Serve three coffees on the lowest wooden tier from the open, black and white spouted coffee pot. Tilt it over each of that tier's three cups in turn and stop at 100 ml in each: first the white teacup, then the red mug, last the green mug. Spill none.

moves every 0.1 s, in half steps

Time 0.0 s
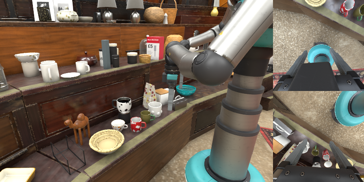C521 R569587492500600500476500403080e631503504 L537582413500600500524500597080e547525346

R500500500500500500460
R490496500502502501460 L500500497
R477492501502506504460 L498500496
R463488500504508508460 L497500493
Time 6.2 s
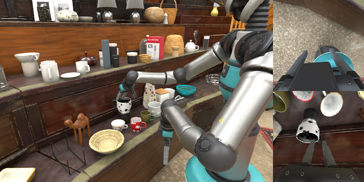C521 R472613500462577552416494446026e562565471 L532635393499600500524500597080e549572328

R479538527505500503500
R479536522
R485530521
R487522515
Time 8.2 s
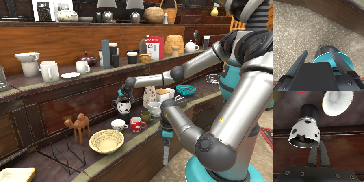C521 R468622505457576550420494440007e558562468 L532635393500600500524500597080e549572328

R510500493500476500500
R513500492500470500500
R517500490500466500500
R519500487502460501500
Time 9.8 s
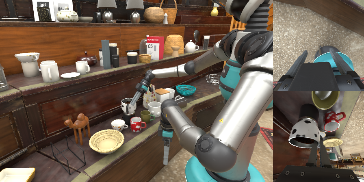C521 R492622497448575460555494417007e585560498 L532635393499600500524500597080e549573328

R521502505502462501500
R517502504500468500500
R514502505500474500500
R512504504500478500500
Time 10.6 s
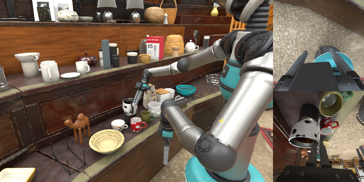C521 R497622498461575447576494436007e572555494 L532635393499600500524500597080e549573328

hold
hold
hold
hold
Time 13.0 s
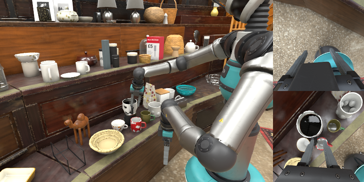C521 R497619488488593535599514497032e568552492 L533635393499600500524500597080e549573328

R484530467575462485500
R491536481555472485500
R498540499539482486500
R504542515526488487500
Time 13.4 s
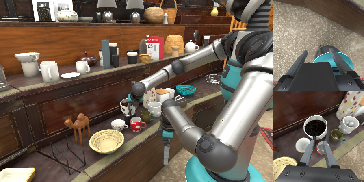C521 R493620482482573566598506520032e558555477 L533635393499600500524500597080e549573328

R510546520517492487500
R513546524
R515546523501502488500
hold
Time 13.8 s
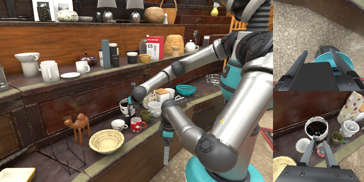C521 R492620481479569570597504524032e557556475 L533635393499600500524500597080e549573328

hold
hold
hold
hold
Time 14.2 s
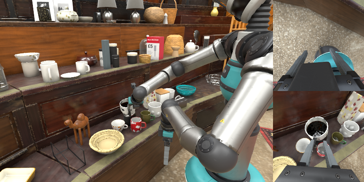C521 R492620481479569570597504525032e557556475 L533635393499600500524500597080e549573328

hold
hold
hold
hold
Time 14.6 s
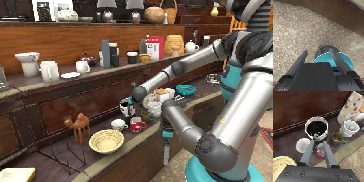C521 R492620481479569570597504525032e557556475 L533635393499600500524500597080e549573328

hold
hold
hold
hold
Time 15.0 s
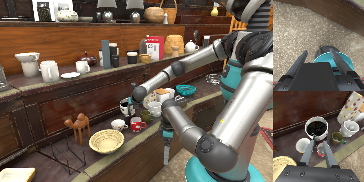C521 R492620481479569570597504525032e557556475 L533635393499600500524500597080e549573328

hold
hold
hold
hold
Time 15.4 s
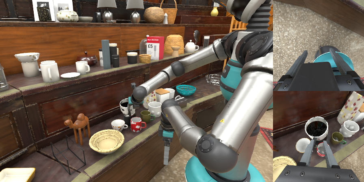C521 R492620481479569570597504525032e557556475 L533635393499600500524500597080e549573328

hold
R516542526495504489500
R516540526
R516538529494504491500
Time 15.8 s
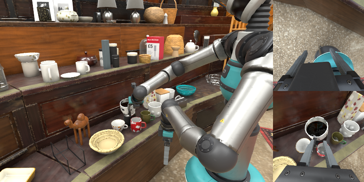C521 R492620481479570569597505525032e557556476 L533635393499600500524500597080e549573328

R515536528493504493500
R518536530492504494500e510500517
R518536530489504495500
R518536533486504495500
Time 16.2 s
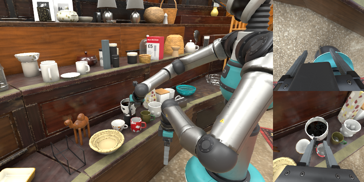C521 R493619484477572565597509524032e559554480 L533635393499600500524500597080e549573328

R518536533483502496500
R521538532483502496500
R520538531486502495500
R517538527486502495500
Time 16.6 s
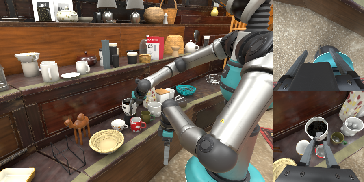C521 R495619488474577559596515523032e564553487 L533635393499600500524500597080e549573328

R517538524486502495500
R517538522489502495500
R513538519489502495500
R511536515
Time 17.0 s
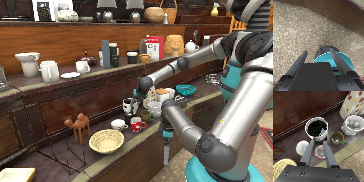C521 R496619490472579554596520522032e568552492 L533635393499600500524500597080e549573328

R509534511493500493500
hold
hold
hold
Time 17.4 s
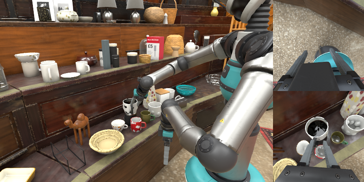C521 R496619491471580553595520522032e569552493 L533635393499600500524500597080e549573328

hold
hold
hold
hold
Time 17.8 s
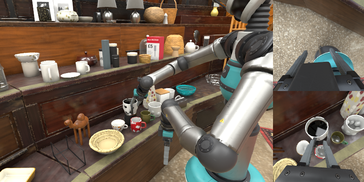C521 R496619491471580553595520522032e569552493 L533635393499600500524500597080e549573328

hold
R507526507497502493500
R505520506499502494500
R504514505500502497500
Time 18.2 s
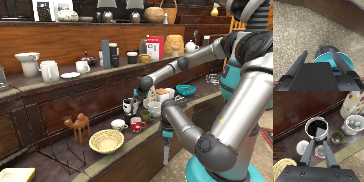C521 R496619491471580553595520522032e569552493 L533635393499600500524500597080e549573328

R502504501
R501494496502502494500
R500482490506502492500
R497480480513502489500
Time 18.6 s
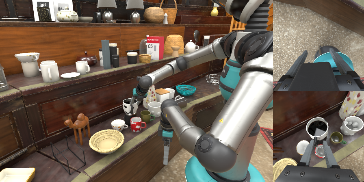C521 R496617489473579555596517522032e567552491 L532635393500600500524500597080e549573328

R494490474514504488500
R491508471514504488500
R490520473515504489500
R492530477515504489500
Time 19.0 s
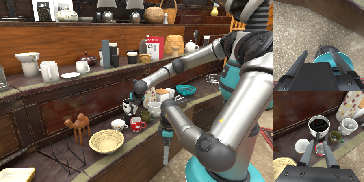C521 R494618483482574565598505520032e559553481 L532635393499600500524500597080e549573328

R494532484511504491500
R497526493507502493500
R500520497505500496500
hold
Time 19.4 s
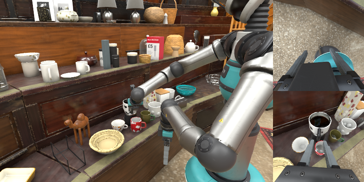C521 R494624481487571569598500519032e556556472 L532635393499600500524500597080e549573328

hold
R500500500500500500500
hold
R499502502
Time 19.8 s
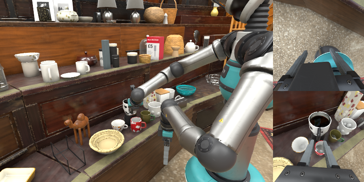C521 R494624481487571569598500519032e556556472 L532635393500600500524500597080e549573328

R496514512
R494526523
R495534531
R493536534
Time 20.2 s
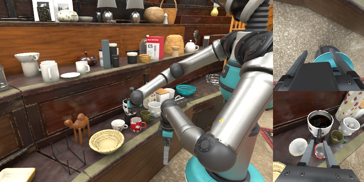C521 R493629487487571570598500519032e556558471 L532635393499600500524500597080e549573328

R492538536
R493534534
R495528528
R495522521
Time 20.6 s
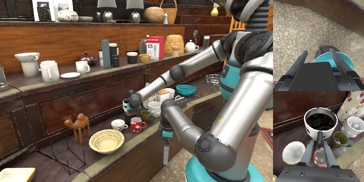C521 R491635493487571570598500519032e556560467 L532635393499600500524500597080e549573328

R497516515
R499510509
hold
R500502500
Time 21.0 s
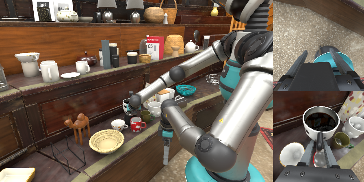C521 R491638495487571569598500519032e556560466 L532635393500600500524500597080e549573328

R500502500500500500468
hold
hold
hold
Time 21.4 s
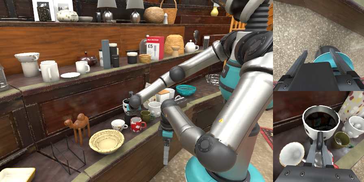C521 R491638495487571569598500519014e556561465 L532635393500600500524500597080e549573328

R499498502
hold
hold
hold
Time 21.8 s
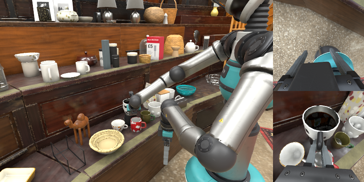C521 R491638495487571569598500519014e556561465 L532635393500600500524500597080e549573328

R499492502
R499486502
R496476502
R495468504
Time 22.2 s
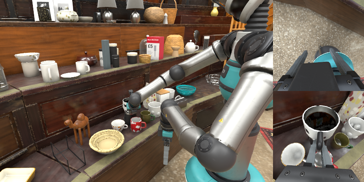C521 R491635495487572568598500519014e556560468 L532635393500600500524500597080e549573328

R492462504
R490462507
R491470506
R495482507
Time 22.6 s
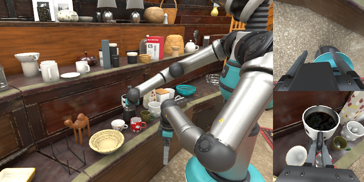C521 R489630497487572568598500519014e556557471 L532635393500600500524500597080e549573328

R497488505
R497492500
R498494499506500502500
hold
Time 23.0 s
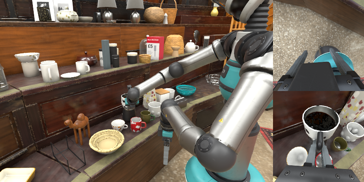C521 R489629497487571569598500519014e555556471 L532635393500600500524500597080e549573328

hold
hold
hold
hold
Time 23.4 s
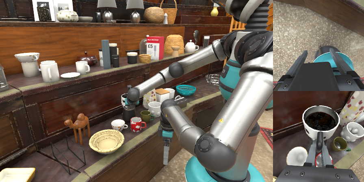C521 R489629497487571569598500519014e555557471 L532635393500600500524500597080e549573328

hold
hold
hold
hold
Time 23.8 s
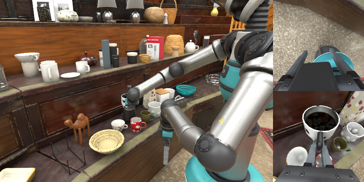C521 R489629497487571569598500519014e555557471 L532635393500600500524500597080e549573328

hold
hold
R500486500
R501474498504500501500
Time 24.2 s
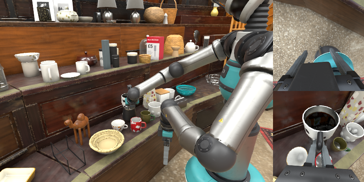C521 R489628497487571569598500519014e555556471 L532635393500600500524500597080e549573328

R501460498
R501454496503496500500
R501450491504490498500
R503454485502482497500e509474539
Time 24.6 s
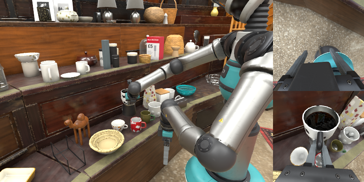C521 R489619495484571569597499524014e557553477 L532635393500600500524500597080e549573328

R505462479501474496500
R507472476500470493500
R509482470500464490500
R509488467499458492500
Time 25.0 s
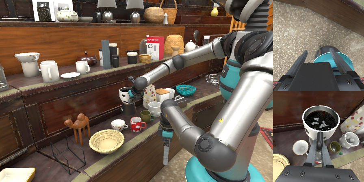C521 R490614491474573563590494544014e561549486 L532635393500600500524500597080e549573328

R507490466496456492500
R507492466495454489500
R504492466494454491500
R504494466493454493500
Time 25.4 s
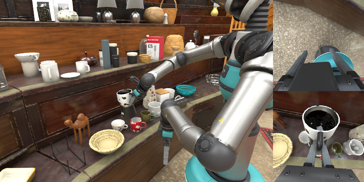C521 R492614482459580544565492575014e567546494 L532635393500600500524500597080e549573328

R502492470493456495500
R501492474492458497500
R500494476494462498500
R498498479496468502500
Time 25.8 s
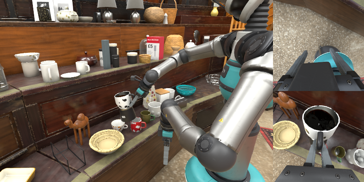C521 R492613477453584527542495591014e572542500 L532635393500600500524500597080e549573328

R498500482496474502500
R500500490496480499500
R499500492497488498500
R500500497498494496500
